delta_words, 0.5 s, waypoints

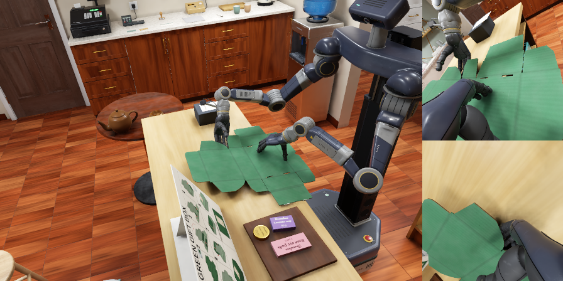R -5 849 1129, 20 21 -96, -33 94 13, 70, tips 15 4 125, 21 90 126, 4 89 125, -12 90 122, -28 92 108. L 222 900 1084, -8 100 1, 79 7 -61, 96, tips 16 13 123, 21 -106 124, 5 -107 125, -13 -107 122, -28 -104 102. Base. Camera 914, -4 60 80, 100 7 0

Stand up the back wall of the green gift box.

R left 1 away 1 tipaway 0 close 1t500500500i500499500m500500500r500500500l500499500 L down 10 near 1 tipaway 1 tipright 3 close 7t502491502i500500500m500499501 B500500500
